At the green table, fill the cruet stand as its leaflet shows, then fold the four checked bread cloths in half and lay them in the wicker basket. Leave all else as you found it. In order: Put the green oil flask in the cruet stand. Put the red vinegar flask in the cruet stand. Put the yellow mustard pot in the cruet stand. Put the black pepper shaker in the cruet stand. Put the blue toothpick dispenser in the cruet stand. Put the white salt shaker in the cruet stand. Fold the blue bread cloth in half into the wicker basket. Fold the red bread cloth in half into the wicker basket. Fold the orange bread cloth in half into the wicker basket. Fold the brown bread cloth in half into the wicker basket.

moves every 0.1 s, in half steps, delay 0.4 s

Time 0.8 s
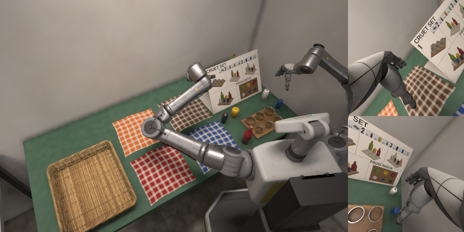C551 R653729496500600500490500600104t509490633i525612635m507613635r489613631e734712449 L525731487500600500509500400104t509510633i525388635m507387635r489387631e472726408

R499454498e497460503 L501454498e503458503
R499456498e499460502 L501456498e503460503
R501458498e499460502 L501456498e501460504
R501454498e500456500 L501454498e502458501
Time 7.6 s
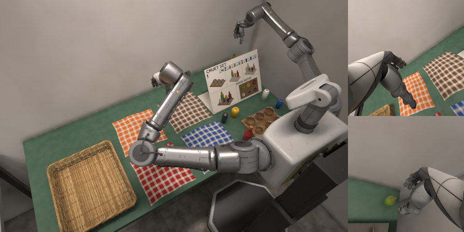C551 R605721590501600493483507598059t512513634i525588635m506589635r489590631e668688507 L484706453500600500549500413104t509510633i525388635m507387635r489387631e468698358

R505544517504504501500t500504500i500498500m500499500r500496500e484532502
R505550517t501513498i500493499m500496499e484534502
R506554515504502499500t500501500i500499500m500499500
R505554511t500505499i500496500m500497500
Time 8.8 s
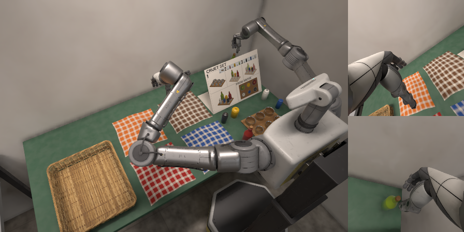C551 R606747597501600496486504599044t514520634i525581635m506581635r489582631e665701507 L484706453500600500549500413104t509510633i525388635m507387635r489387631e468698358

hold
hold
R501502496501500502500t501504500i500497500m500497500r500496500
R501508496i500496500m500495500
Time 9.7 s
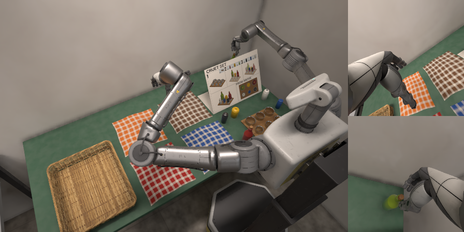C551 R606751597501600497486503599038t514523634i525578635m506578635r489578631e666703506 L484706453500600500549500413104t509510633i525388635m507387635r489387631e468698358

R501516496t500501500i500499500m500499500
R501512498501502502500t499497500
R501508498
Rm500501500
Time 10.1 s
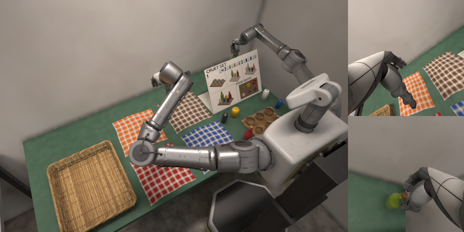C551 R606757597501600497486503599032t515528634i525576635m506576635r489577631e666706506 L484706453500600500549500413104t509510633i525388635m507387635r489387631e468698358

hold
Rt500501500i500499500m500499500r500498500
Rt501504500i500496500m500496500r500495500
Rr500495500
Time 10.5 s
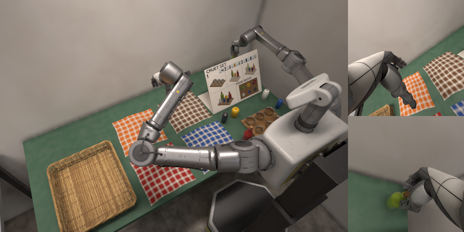C551 R606759597500600497487503599034t514525634i525576635m506576635r489577631e666707506 L484706453500600500549500413104t509510633i525388635m507387635r489387631e468698358

Rt501504500i500496500m500496500r500495500
Rt500503500i500496500m500496500r500495500
Rt500503500i500496500m500496500r500495500
Rt500503500i500496500m500496500r500495500
Rt500503500i500496500m500496500r500495500
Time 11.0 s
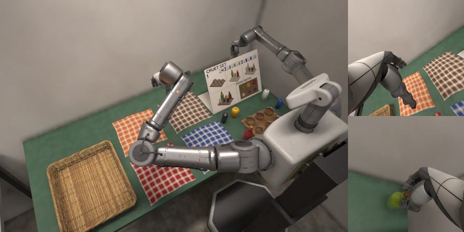C551 R606759597500600497487503599028t515529634i525573635m506573635r489572631e666707506 L484706453500600500549500413104t509510633i525388635m507387635r489387631e468698358

Rt500503500i500496500m500496500r500495500
Rt500498500i500496500m500495500r500495500
Ri500495500m500495500r500495500
Ri500495500m500495500r500495500
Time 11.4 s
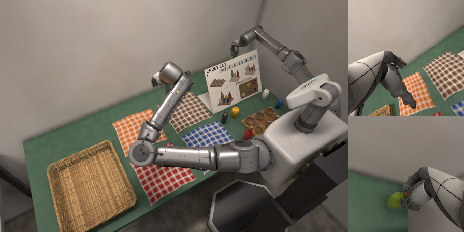C551 R606759597500600497487503599020t515531634i525568635m506568635r489566631e666707506 L484706453500600500549500413104t509510633i525388635m507387635r489387631e468698358

Rt500502500i500499500m501500500r500498500
Rt501511498i499497499m500500499
Rt502520495i499494497m500498498
Rt502522493i498489495m499494497
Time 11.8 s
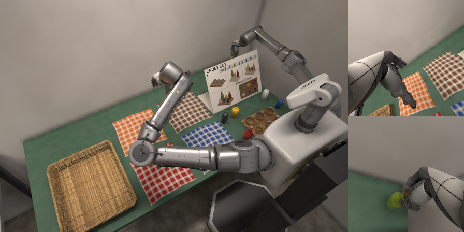C551 R606759597500600497487503599017t515530634i525563636m506563635r489560632e666707506 L484706453500600500549500413104t509510633i525388635m507387635r489387631e468698358

Rt501516495i499490496
Rt501513497r500499500
Rt501513497
Rt501513496m500494498
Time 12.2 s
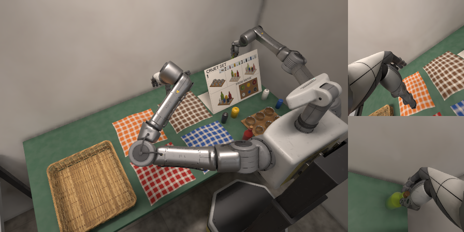C551 R606759597500600497487503599014t516534634i525564636m506564635r489559632e666707506 L484706453500600500549500413104t509510633i525388635m507387635r489387631e468698358

Rt501514496i498492497
Rt501514496
R501492498t501514496
R501484498t501514496
R501472498t501515496i499491497
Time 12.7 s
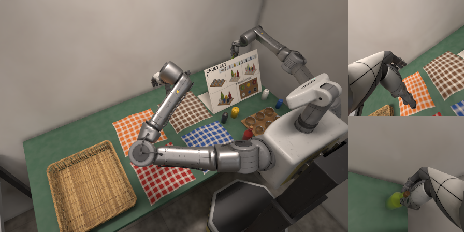C551 R606759597500600497487503599014t516533634i525563635m506563635r489558631e666707506 L484706453500600500549500413104t509510633i525388635m507387635r489387631e468698358

R501462496t501517495i499489497m500493497
R503452495t501519494i498488496m500492497
R501444498t501520493
R501438498t501520493
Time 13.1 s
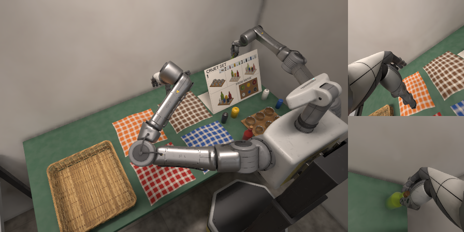C551 R606758597500600497487503599014t516533634i525563635m506564635r489558631e666706506 L484706454500600500549500413104t509510633i525388635m507387635r489387631e468698358

R501432498t501520493i498488495
R501426498499498498500t501519494m500492496
R501422496t501519494
R501422496t501519494
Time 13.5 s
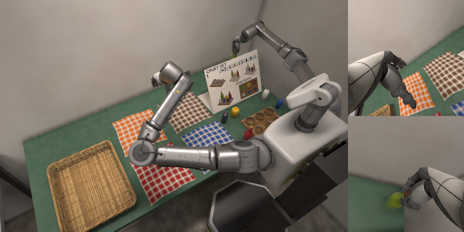C551 R606748597500600497487503599013t516534634i525563636m506563636r489558631e667701507 L484706453500600500549500413104t509510633i525388635m507387635r489387631e468698358

R501420498t501519493
R501422498t500519493
R501422496t500519493e472464496
R502422493t500519494
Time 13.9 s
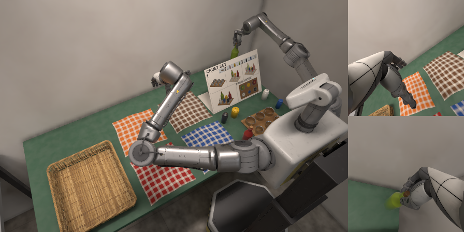C551 R606733597501600497486503599013t516534634i525563635m506563636r489558631e665692507 L484706454500600500549500413104t509510633i525388635m507387635r489387631e468698358

R504422493t500519494
R506420490t500519494
R506422486t500520494
R510424483t500520494
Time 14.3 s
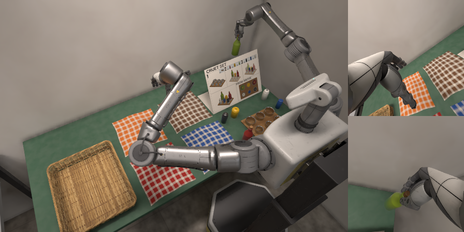C551 R606718597500600496486504599013t516534634i525563635m506563635r489558631e662684506 L484706453500600500549500413104t509510633i525388635m507387635r489387631e468699358

R511426480t500520494
R512430478t500520494
R512436478t500520494
R511444480t500520493
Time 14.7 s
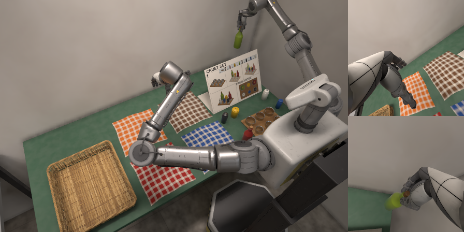C551 R607702595500600496486504599013t516534634i525563635m506563635r489558631e660675505 L484706453500600500549500413104t509510633i525388635m507387635r489387631e468698358

R510454483t500520493
R508466485t500520493
R507474488t500519493
Rt500519493
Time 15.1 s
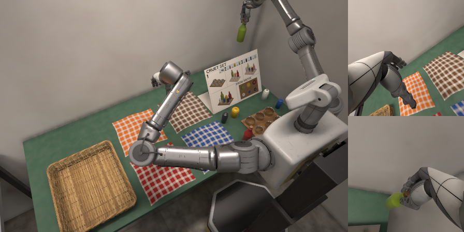C551 R609688592500600497486503599013t516534634i525563635m506563635r489558631e662668503 L484706453500600500549500413104t509510633i525388635m507387635r489387631e468698358

Rt500519493
Rt500519494
R501496496t499519494
Rt499519494
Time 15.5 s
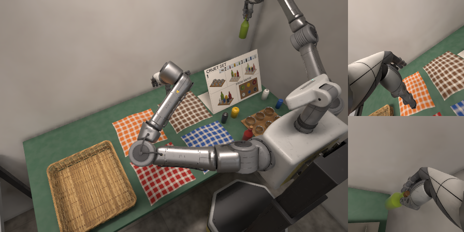C551 R610682590501600497486503599013t516534634i525563635m506563635r489558631e662665503 L484706454500600500549500413104t509510633i525388635m507387635r489387631e468698358

Rt499519494
Rt499520494
R502496493t499520494
Rt499520494
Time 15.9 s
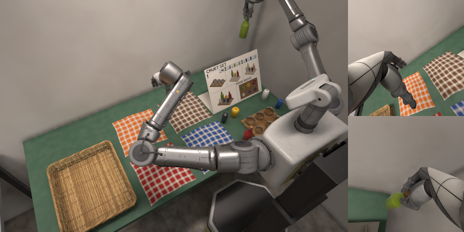C551 R610682590501600496486504599013t516534634i525563635m506563635r489558631e662665503 L484706454500600500549500413104t509510633i525388635m507387635r489387631e468698358

Rt499520494
Rt499520493
Rt499520493
Rt499520493 B497500499
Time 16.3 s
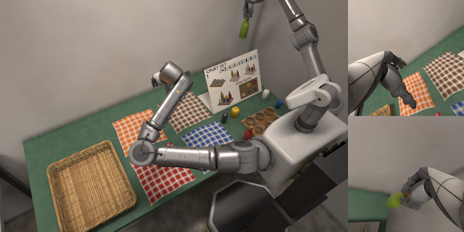C551 R610682589501600497486504599013t516534634i525563635m506563635r489558631e662665503 L484706454500600500549500413104t509510633i525388635m507387635r489387631e468698358

Rt499519493 B487501495
Rt499519493 B473503490
Rt499519493 B460505485
Rt499519494 B450506481
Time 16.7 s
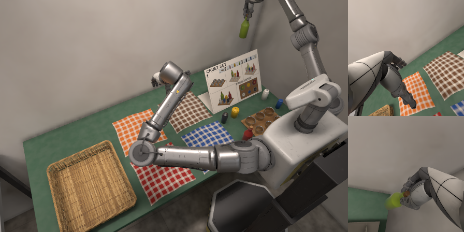C551 R610682589501600496486504599013t516534634i525563635m506563635r489558631e662665503 L484706454500600500549500413104t509510633i525388635m507387635r489387631e468698358

Rt499519494 B442507478
Rt499519494 B438507476
Rt498519494 B438507476
Rt498519494 B442507477
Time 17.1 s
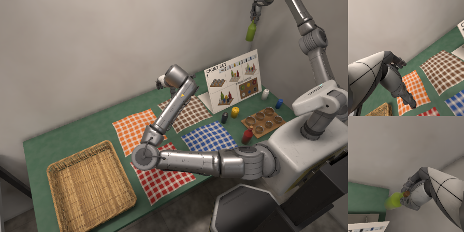C551 R626682575501600497490504599013t516534634i525563635m506563635r489558631e675665487 L494706445500600500546500411104t509510633i525388635m507387635r489387631e473698350

Rt498520494 B449507480
Rt498520494 B458505484
Rt498520494 B470503488
Rt498519493m500492496 B484502494
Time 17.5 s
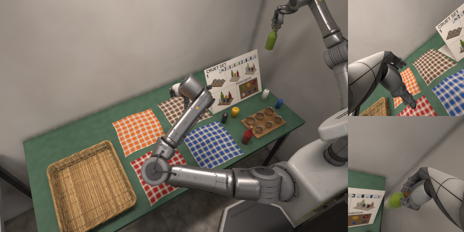C551 R650682550500600496497504600013t516533634i525563635m506563635r489558631e692665459 L510705429500600500539500408104t509510633i525388635m507387635r489387631e483698337

Rt498519493
Rt498519493
Rt498519494i498489496
Rt498519494
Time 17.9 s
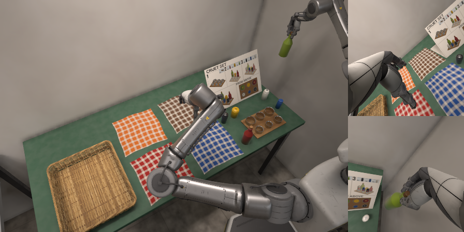C551 R662681536500600497500503600013t516534634i525563635m506563635r489558631e700665444 L518705421500600500536500407104t509510633i525388635m507387635r489387631e487699330

Rt498519494
Rt498520494
Rt498520494
Rt498520494
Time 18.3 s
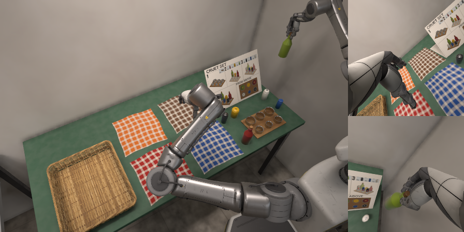C551 R661682538500600496500504600013t516533634i525563635m506563635r489558631e701665444 L517706422500600500536500407104t509510633i525388635m507387635r489387631e487698330

Rt498519494
Rt498519493
Rt498519493 L505498495t500498501i500502501m500502500r500502500
Rt498519493 L516502498500502500500t501495501i500505501m500506500r500506500
